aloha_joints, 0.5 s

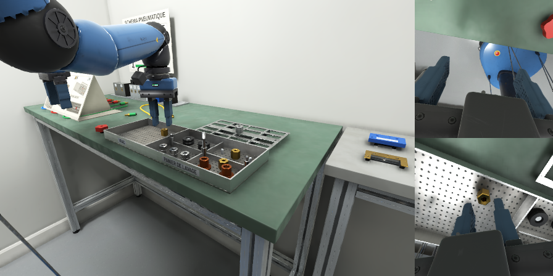R joints -25 18 81 0 -100 -7, 501 -15 51, 0 0 -100, 54 -84 0, 30. L joints 17 -11 124 0 -113 -17, 342 296 99, 0 0 -100, 0 -100 0, 94. Torso joints 808. Base. Camera 131 -497 224, 72 60 -36, 64 -77 -2
[0.297, -0.191, 2.172, -0.001, -1.979, -0.297, 1.00, -0.444, 0.316, 1.419, 0.003, -1.738, -0.124, 0.32, 0.808, 0.000, 0.000, 0.000]

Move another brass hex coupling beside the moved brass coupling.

[0.298, -0.191, 2.173, 0.000, -1.979, -0.297, 1.00, -0.442, 0.316, 1.342, 0.003, -1.660, -0.161, 0.32, 0.808, 0.000, 0.000, 0.000]
